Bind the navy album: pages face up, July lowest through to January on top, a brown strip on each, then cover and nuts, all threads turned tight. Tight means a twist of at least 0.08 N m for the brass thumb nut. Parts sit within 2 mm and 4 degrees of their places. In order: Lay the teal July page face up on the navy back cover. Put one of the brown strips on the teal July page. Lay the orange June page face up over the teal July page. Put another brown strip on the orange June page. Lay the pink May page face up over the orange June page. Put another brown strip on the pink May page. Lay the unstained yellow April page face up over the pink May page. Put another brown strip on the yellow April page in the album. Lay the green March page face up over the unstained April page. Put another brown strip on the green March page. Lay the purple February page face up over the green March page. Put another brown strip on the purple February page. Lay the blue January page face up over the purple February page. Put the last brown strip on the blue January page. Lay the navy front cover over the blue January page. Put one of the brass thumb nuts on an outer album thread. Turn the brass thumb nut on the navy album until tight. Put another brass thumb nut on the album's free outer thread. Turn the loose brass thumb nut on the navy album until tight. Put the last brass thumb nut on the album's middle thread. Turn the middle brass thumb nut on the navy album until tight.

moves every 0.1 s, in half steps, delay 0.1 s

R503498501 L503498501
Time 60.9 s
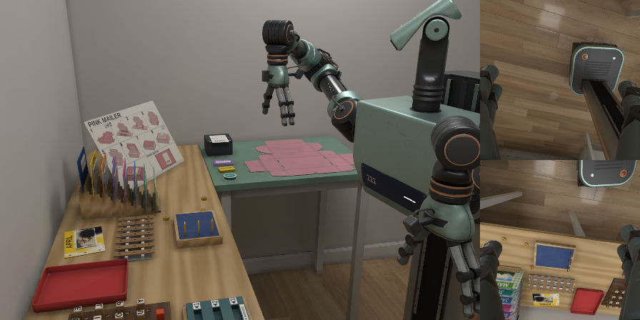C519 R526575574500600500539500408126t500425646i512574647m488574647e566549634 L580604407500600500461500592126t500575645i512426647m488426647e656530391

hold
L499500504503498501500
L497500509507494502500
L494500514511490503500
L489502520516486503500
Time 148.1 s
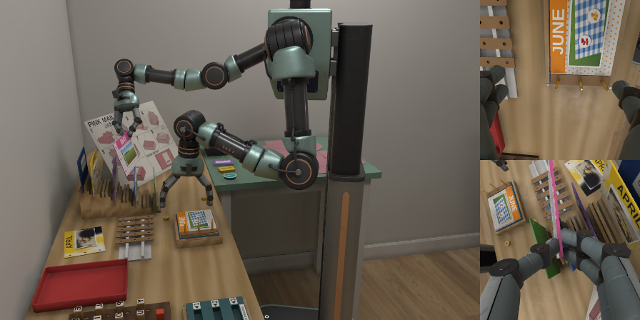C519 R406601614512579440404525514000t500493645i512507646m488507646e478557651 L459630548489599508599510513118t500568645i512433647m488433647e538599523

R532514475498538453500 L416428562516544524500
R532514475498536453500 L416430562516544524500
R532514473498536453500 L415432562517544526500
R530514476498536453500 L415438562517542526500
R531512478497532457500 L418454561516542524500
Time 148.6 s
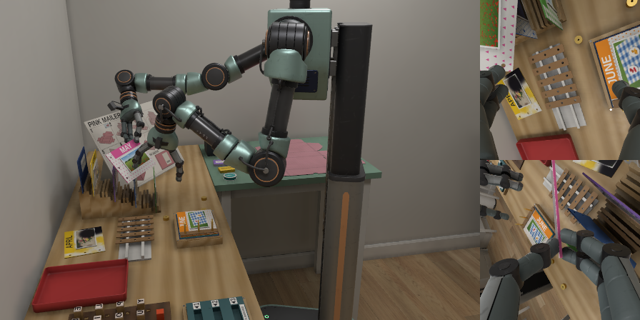C519 R413605607524569432433562540000t500493645i512507646m488507646e479558650 L436612564475592529592532478118t500568645i512433647m488433647e517599532

R528510481497528463500 L425474557513538523500
R522508485497522471500 L447502539509526516500
R516504491498514482500 L477524520505512509500
R511500495500506492500 L497522505
R508498498 L504508501
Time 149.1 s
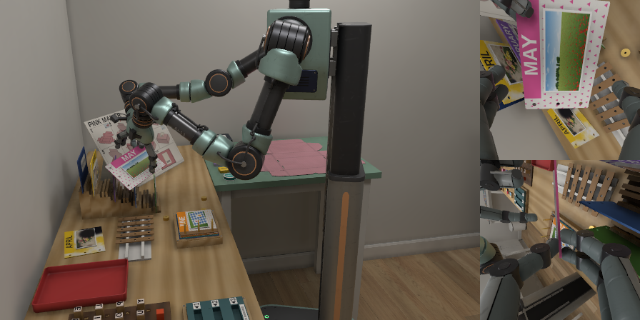C519 R418608603527561425465579551000t500493645i512507646m488507646e482564649 L419608577471585545577548458118t500568645i512433647m488433647e505597537

R504496501500500500500
hold
L501502502
L494520508508500504500
R504498501 L489538512515500508500
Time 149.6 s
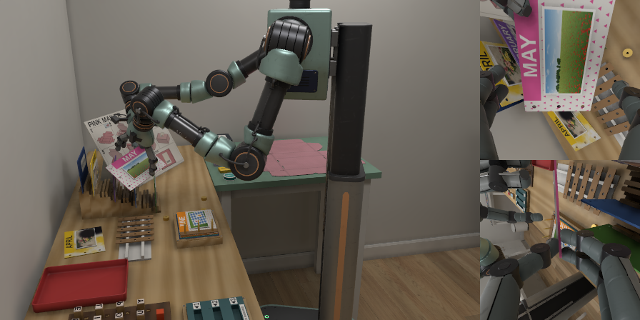C519 R419608602527560425466579551000t500493645i512507646m488507646e483564649 L420610577471584545576549458118t500568645i512433647m488433647e506597537

L490542514513500508500
L490534516
L495516512503500501500
L500504506
hold
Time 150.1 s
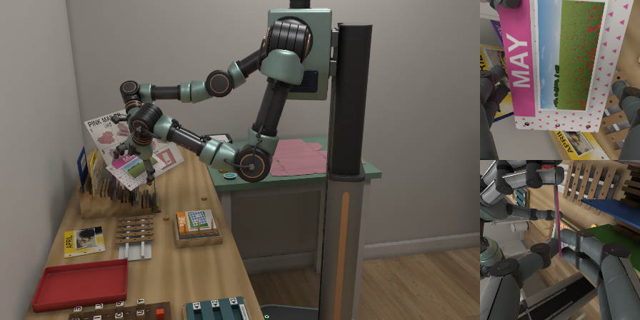C519 R419608602527560425466579551000t500493645i512507646m488507646e483564649 L417618580467579552574556462118t500568645i512433647m488433647e510598537

hold
Lt500495500i500504500m500504500
Lt500494500i500510500m500510500
Li500505500m500505500
Li500504500m500505500
